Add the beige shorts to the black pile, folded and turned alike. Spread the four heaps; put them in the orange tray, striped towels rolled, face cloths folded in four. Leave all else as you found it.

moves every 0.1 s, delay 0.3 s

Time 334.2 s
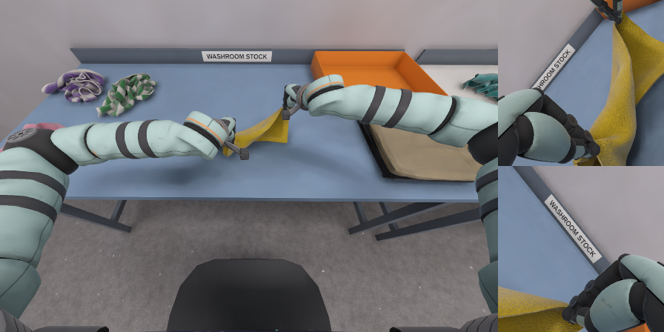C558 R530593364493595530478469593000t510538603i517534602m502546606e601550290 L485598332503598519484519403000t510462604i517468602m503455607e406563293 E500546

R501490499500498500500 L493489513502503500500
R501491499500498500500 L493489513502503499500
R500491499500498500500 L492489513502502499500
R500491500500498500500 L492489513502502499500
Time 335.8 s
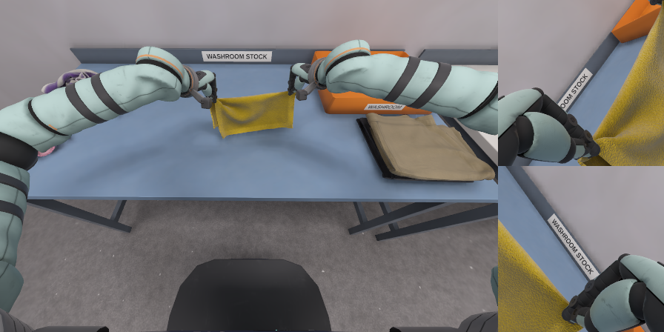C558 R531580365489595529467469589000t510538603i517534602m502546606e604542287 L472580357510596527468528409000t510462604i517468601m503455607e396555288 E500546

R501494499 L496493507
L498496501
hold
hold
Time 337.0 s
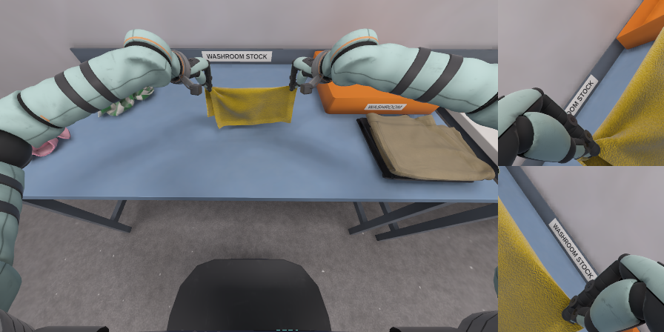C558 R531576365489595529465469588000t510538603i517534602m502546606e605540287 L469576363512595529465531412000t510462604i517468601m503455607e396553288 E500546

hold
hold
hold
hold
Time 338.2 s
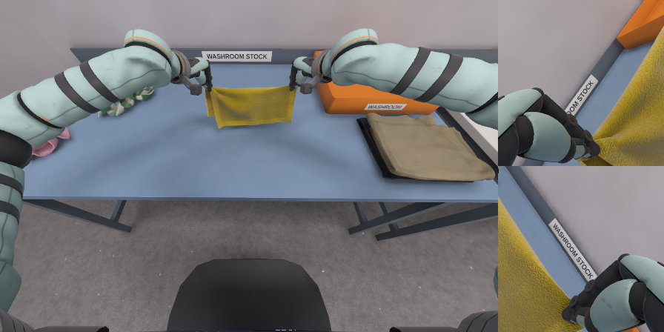C558 R531576365489595529465469588000t510538603i517534602m502546606e605540287 L470576363512595529465531412000t510462604i517468601m503455607e396553288 E500546

hold
hold
hold
hold
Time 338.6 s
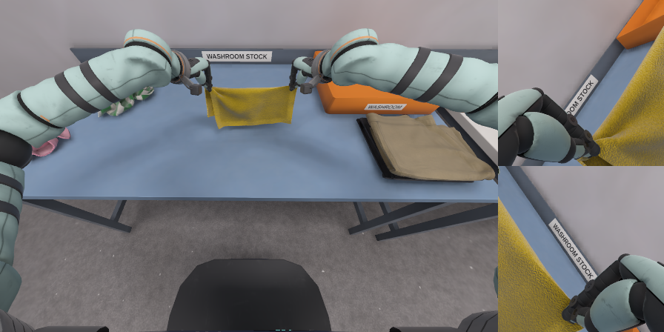C558 R531576365489595529465469588000t510538603i517534602m502546606e605540287 L470576363512595529465531412000t510462604i517468601m503455607e396553288 E500546

hold
R497500503499503500500 L497501504499497500500
R494503508499505500500 L493503509499494501500
R492504510499506499500e485501511 L492504511499493501500
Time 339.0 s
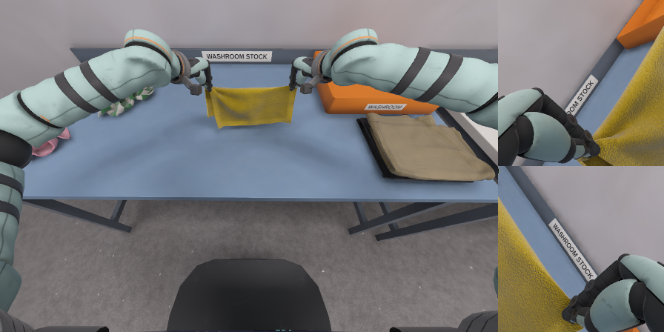C558 R531576365489595529465469588000t510538603i517534602m502546606e605540287 L470576363512595529465531412000t510462604i517468601m503455607e396553288 E500546

R493503510499507499500e483499511 L492503511498493501500e507498505
R493502509499507499500 L492503511498493501500e507497505
R493502509499507499500 L492502510499493500500
R493504509498507500500 L492503510499493501500
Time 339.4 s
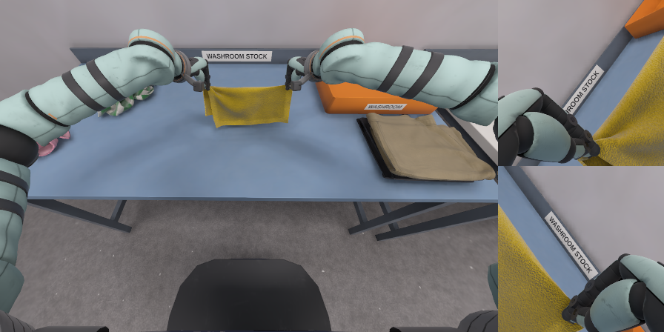C559 R529578369491596527471471591000t510538603i517533602m502546606e600540290 L467578368509596527472529408000t510462604i517468601m503455607e397553289 E500546

R494504508499506500500 L493503510499494501500
R497505502500504499500 L495505503
R499506496 L498507496500499500500
R500507492 L500507493
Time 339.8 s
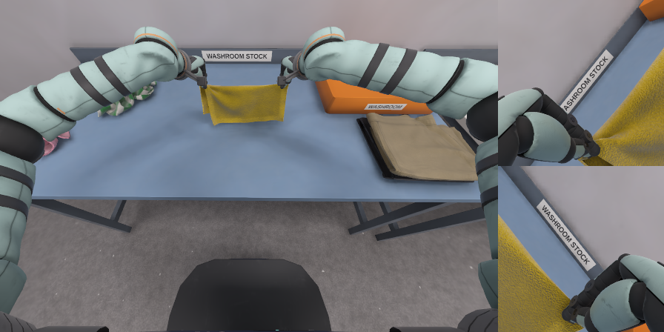C559 R526580373494597525481474595000t510538603i517533602m502547606e593541294 L463580373505597526481526405000t510462604i517468601m503455607e400553291 E500546

R501507492 L500506492
R502507493 L500507492
R501508492 L499508492
R501508491501500500500 L499507491502499500500
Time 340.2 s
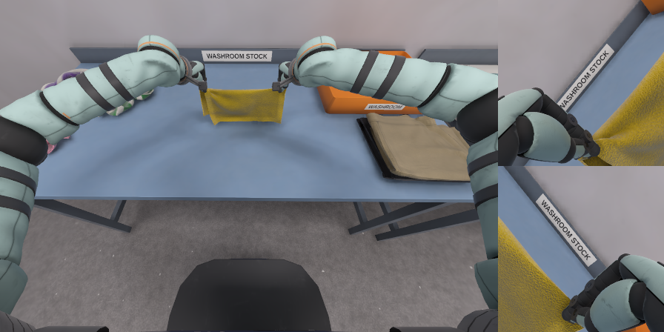C559 R525584372496597526483474595000t510538603i517533602m502547606e592542295 L463584372505597525483526405000t510462604i517468601m503455607e400554290 E500546

R501507489503500501500 L499507489503500500500
R501506488504500501500 L500507488503500500500
R501506488503500500500 L500506488503500500500
R501506489503500500500 L499506489503500499500
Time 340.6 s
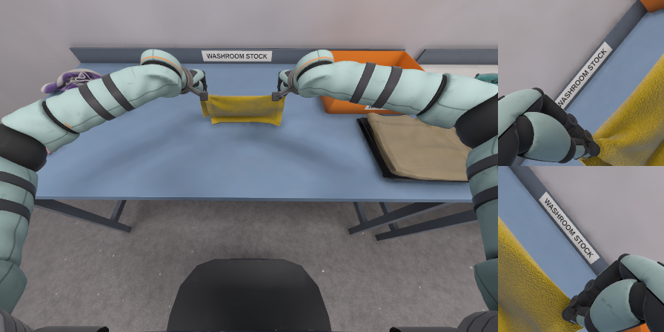C559 R525588369495596527483473595000t510538603i517533602m502547606e593545294 L463588369505596527484528405000t510462604i517468601m503455607e398557289 E500546

R501507488503500501500 L499507489504500499500
R501507488504500501500 L500506488504500500500
R502507488504500500500 L500506488503500500500
R501507488503500500500 L500507488503500499500
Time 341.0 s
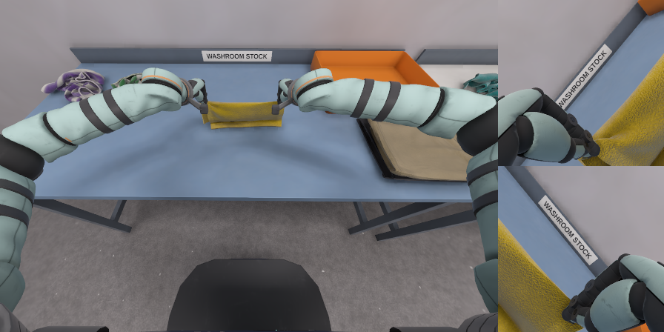C559 R525591365494595532484468593000t510538603i517533602m502547606e596548293 L463591365506595532484532407000t510462604i517468601m503455607e395560286 E500546

R501507488503500501500e503506497 L500508488504500499500
R501508489504500501500 L499509488504500500500
R501508488504500501500 L499508488503500500500
R501508488503500500500 L500508488503500499500
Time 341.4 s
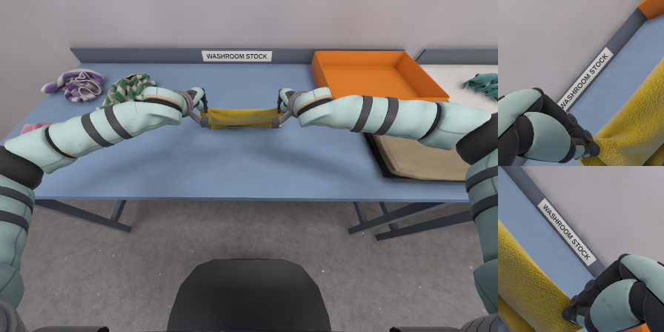C559 R525595360494593537484462591000t510538603i517533602m502547606e599552291 L463595360507593537484538409000t510462604i517468601m503455607e392564283 E500546

R501508489503500500500 L500508488504500499500
R501508488503500501500 L499508488504500500500
R501508488504500501500 L499508489503500500500e497507495
R501508488504500500500 L500507489503500500500e497507495
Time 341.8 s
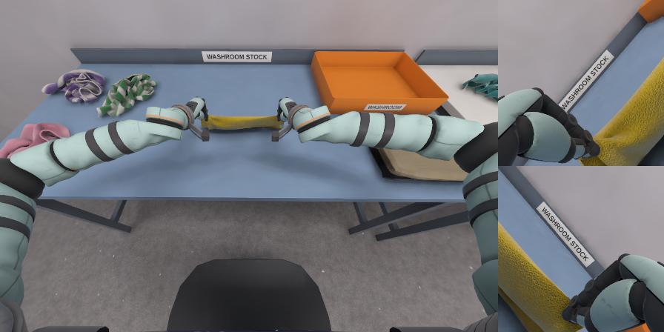C558 R525599356493590542484457589000t510538603i517533602m502547607e601556290 L463599356508590542485543411000t510461604i517468601m503455607e390568280 E500546

R501508489503500500500 L500508488503500499500e497509493
R501507489503500501500 L500507488504500499500
R500508488504500501500 L499508488504500500500
R500508488504500500500 L499508488503500500500
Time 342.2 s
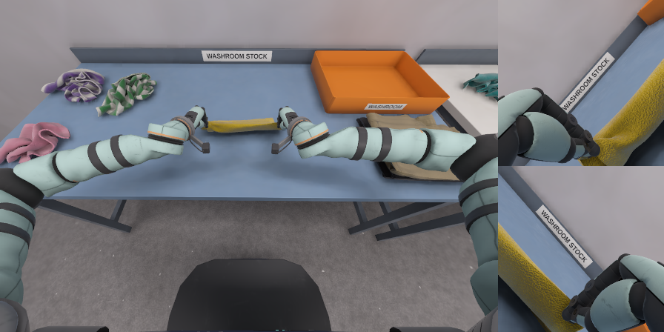C559 R525603351492588547485452587000t510538603i517533602m502547607e602561287 L463603352508588547485547413000t510461604i517468601m503454607e389572277 E500546

R501508488503500500500 L500508489504500499500
R501508488503500501500e502508496 L500508489504500499500
R501508489504500501500 L500507488504500500500
R501505490505500501500 L500505490505500499500
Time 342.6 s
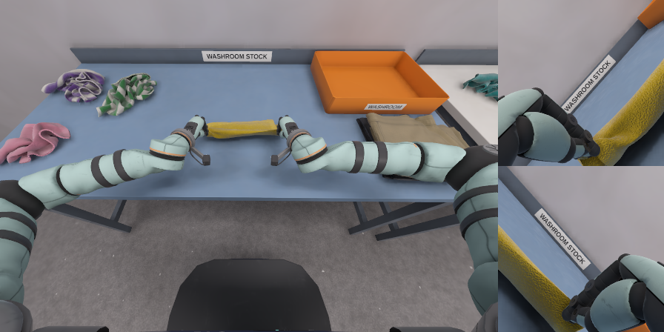C558 R525607347491585551485448584000t510538603i517533602m502547607e603566286 L462607347509585551485552416000t510461604i517468601m503454607e387576273 E500546

R501502491507500501500 L500502491506500499500
R501501492507500501500 L500500491507500499500
R501501492506500501500 L500501492507500499500
R501502492504500500500 L500502492504500499500
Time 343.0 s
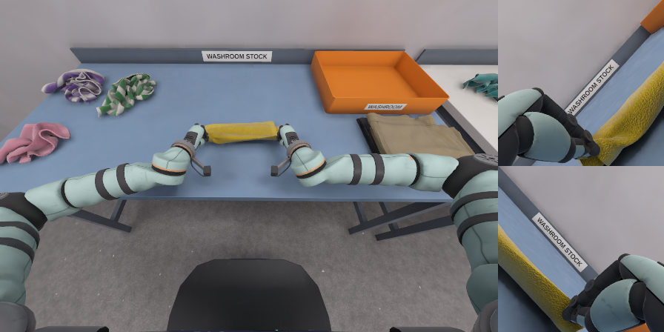C558 R525610343490581557486442580000t510538603i517533602m502547607e604570283 L463610343510581557486558420000t510461604i517468601m503454608e387581269 E500546

R501503492502500500500 L499502493
R500502493 L499502493
R500502493 L500502492
R501502492 L500502492e500501499
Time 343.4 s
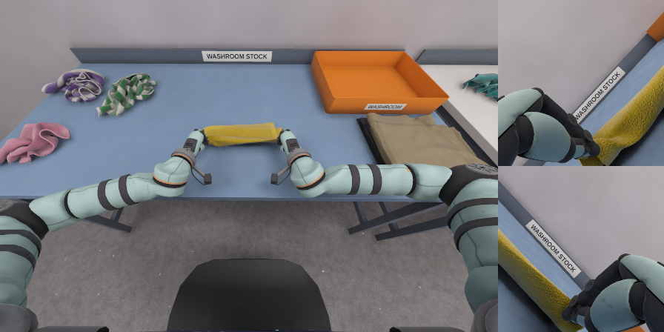C558 R525611341489577563487436576000t510538603i517533602m502547607e605574281 L463611341511577563487564424000t510461604i517468601m503454608e386585265 E500546

R501503492 L500502493e499500499
R500503493 L500502493e500502497
R500502493 L500503493e500503497
L499501495e500501499
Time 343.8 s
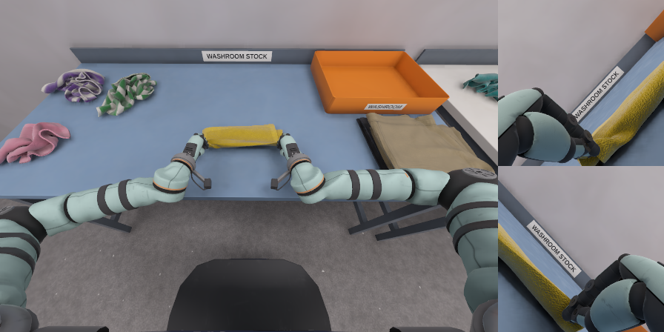C558 R525612338489577563487436575000t510538603i517533602m502547607e605576280 L463612338511577563487564424000t510461604i517468601m503454608e386586264 E500546

hold
hold
hold
Rt507529482i498486490m502484491 Lt508467480i498513491m501517490
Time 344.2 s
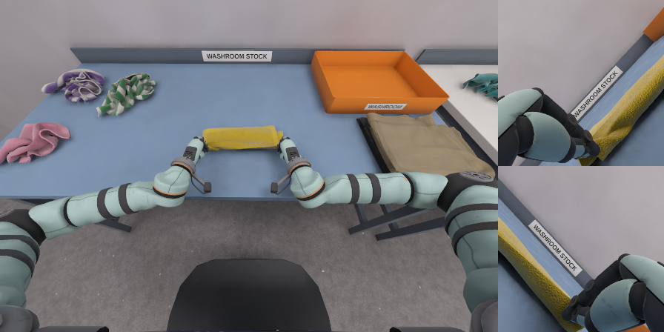C558 R525614336489577563487436575000t510538603i517533602m502547607e605578279 L463614336511577563487564424000t510461604i517468601m503454608e385587263 E500546

Rt505512494i500501499m502495496 Lt505486493i500498500m500505495
Rt503490501i501517503m501507498 Lt503510499i502481504m500492497
Rt502481502i501520503m500511498 Lt503517501i502475504m500489498
Rt502477502m500510498 Lt504524501i501478503m501489498
Rt503481502i500518502m500508499 Lt504521502i500481503m501491499
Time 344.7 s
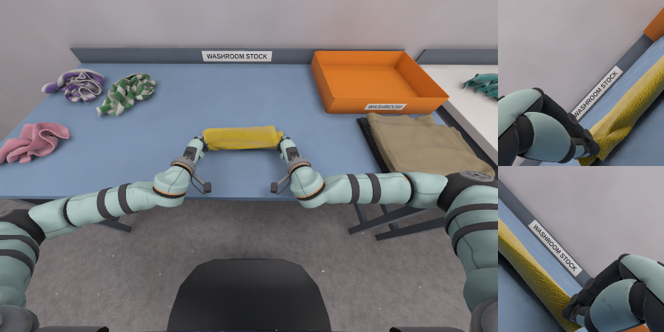C558 R525614336489577563487436575000t511539602i517536603m504549607e605578279 L462614336511577563487564424000t509460604i517466602m503452607e385587263 E500546

Rt501493500i499513500m500504499 Lt501509500i499489500m501494498
Rt500499500i499511500 Lt500501500i499492500m501497499
Rt500502500i499508500m500498499 Lm500500499
Lm500503500
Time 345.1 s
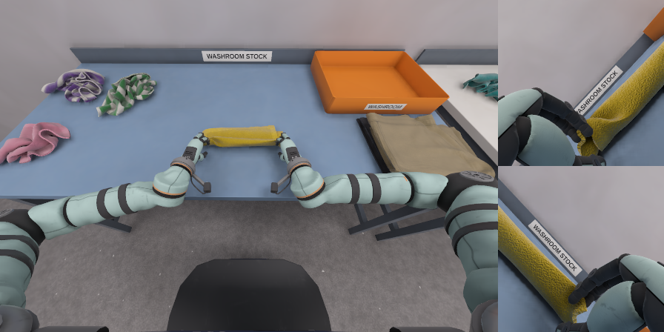C558 R525614336489577563487436575028t513518604i518555605m503562605e605578279 L462614336511577563487564424028t513481604i518443605m504439605e385587263 E500546

Rm500494500 Lm500504500
Rm501493500 Li499499500m500505500
Ri500503501m501492500 Li499499501m500506500
Rm501493499 Li499500501
Ri500502501m501493499 Li500500501m501506500
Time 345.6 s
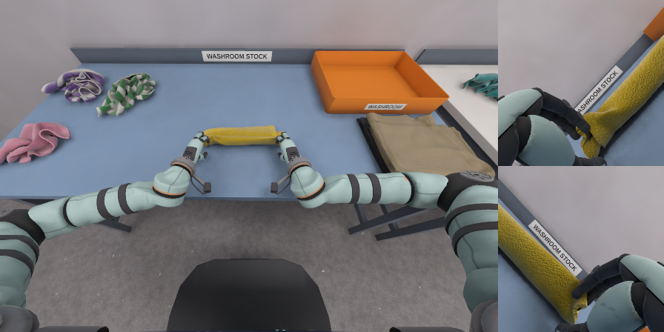C558 R525614336489577563487436575031t513519604i518561605m503565605e605578279 L462614336511577563487564424030t513480604i518438605m503436605e385587263 E500546

Rm501493498
Li500499500
Ri499502501m501494498
Rm501494498 Lm500504499
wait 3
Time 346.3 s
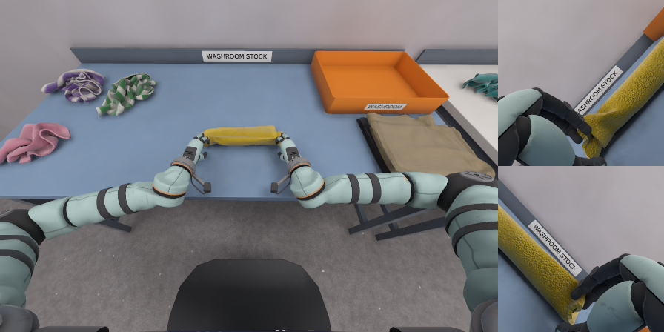C558 R525614336489577563487436575027t513520604i518559606m503559605e605578279 L462614336511577563487564424026t513480604i518442605m504441606e385587263 E500546

Lm501502499
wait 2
R501497496i499504500 L499497496
R501496493 L498495493m500501499
R501495492 L499495492
R502495492m501496499e502496500 L499495493
R502495492 L499495493
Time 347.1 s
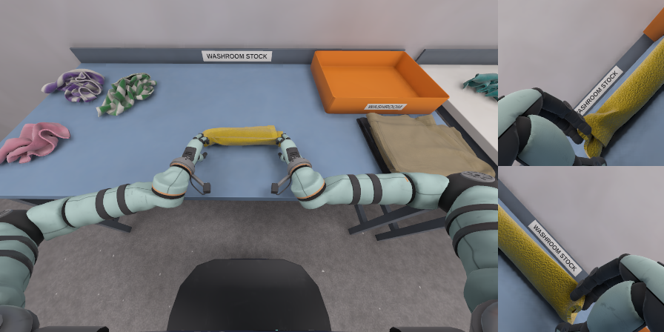C559 R525613335489577563487436575026t513520604i518558606m503558605e605578279 L462613335511577563487564424026t513480604i518441605m504442605e385587262 E500546

R501494493i499504500 L499495493
R501495493 L499495493
R502495493 L499494492
R502495492 L499494492
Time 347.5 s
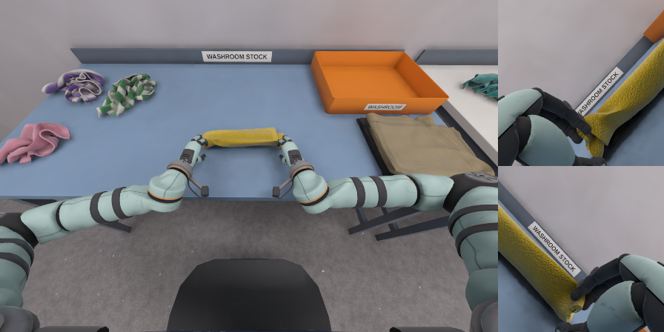C558 R526612332489577563487436575026t513520604i518558605m503558605e607577278 L462612332511577563487564424027t513480604i518441605m503441605e384586261 E500546

R501495493 L499495493
R501496496m501497498 L499497496
R500498498
Ri499504501m501497499
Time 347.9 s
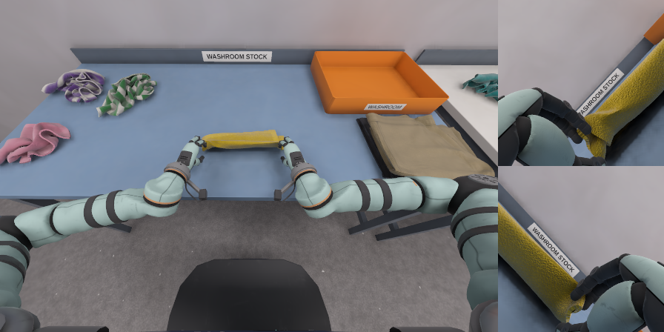C558 R526610329489577563487436575026t513520604i518558605m503558605e608577277 L461610329511577563487564424027t513480604i518441605m503441605e383586259 E500546

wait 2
R501500497 L500500497
R501502496 L500502496
R500503496 L500503496
R500503496m501495498 L500503496
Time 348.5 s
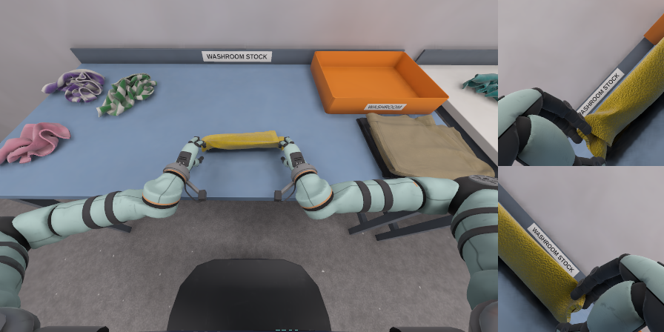C558 R526610329489577563487436575028t513520604i518560606m503560605e608578277 L461610329511577563487564424027t513480604i518441605m503441605e382586259 E500546

R500503496 L500503496
R500503496i498502500 L500503496i500499501m501502500
hold
R501499499m501495499
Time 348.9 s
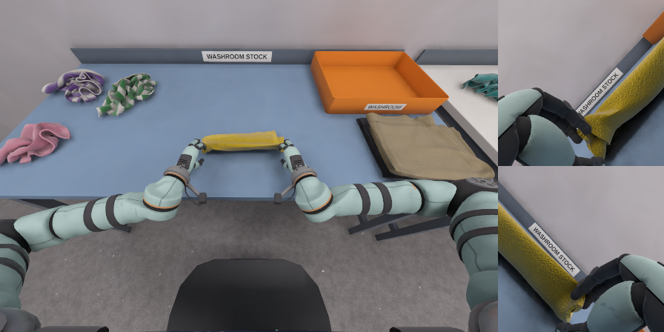C558 R526612327489577563487436575028t513520604i518560606m504560605e608579276 L461612327511577563487564424027t513480604i518441605m503441605e382587258 E500546

hold
Li499500499
Lt498509500i499505499m500493499
Lm500485500
Lm500479502
Lm500479501
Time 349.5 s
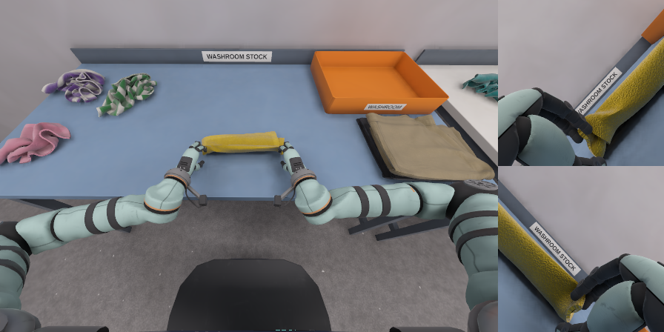C558 R526613327489577563487436575027t513520604i518559605m504559605e608580275 L461613327511577563487564424027t513480604i518441606m504441606e382588257 E500546

Lt500501500m500482499
hold
hold
hold
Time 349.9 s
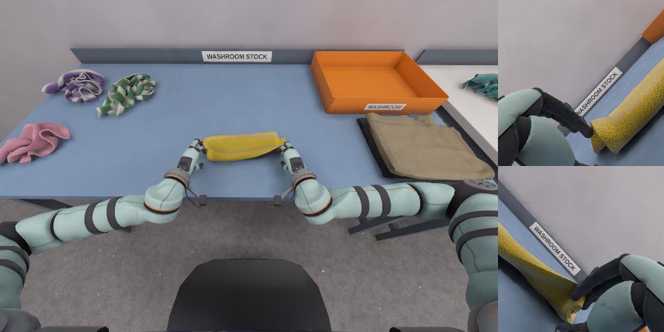C558 R526613327489577563487436575027t513520604i517559605m504559605e608580275 L461613327511577563487564424043t511489604i518446605m504421607e382588257 E500546

hold
Ri499503500
hold
Rm500496499
hold
Rt498491500i500496500m500507500
Rm500516501
Rm501520503
Rm501521502
